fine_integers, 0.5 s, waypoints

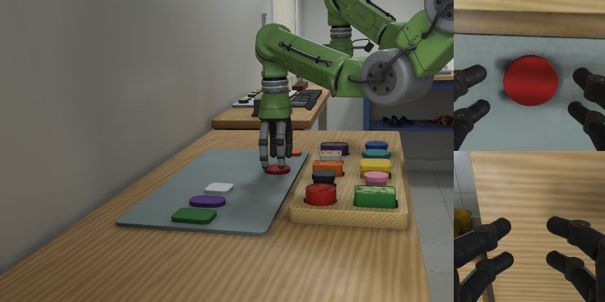R 342 -459 138, 0 0 -100, -1 100 0, 31, tips 18 -24 147, 18 24 146, -18 24 146, -18 -24 146. L 458 -64 41, 0 0 -100, 0 100 0, 77, tips 18 47 146, 18 -47 147, -18 -47 146, -18 47 147. Base. Camera 244 1045 342, 28 -93 -24, -96 -27 -5
34198,-45894,13810,-93,31374,-10,3148,1808,-2377,14670,1842,2371,14647,-1842,2409,14647,-1842,-2394,14626,45787,-6431,4098,18,-31398,-27,7726,1825,4664,14622,1842,-4662,14654,-1842,-4667,14617,-1842,4714,14660,0,0,0

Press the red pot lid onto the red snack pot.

34230,-45899,13798,-95,31375,-15,3204,1853,-2341,14676,1842,2404,14635,-1842,2420,14641,-1842,-2403,14620,45871,-6291,1856,10,-31403,-27,4334,1826,2792,14630,1842,-2787,14657,-1842,-2777,14620,-1842,2888,14661,5,-4,0
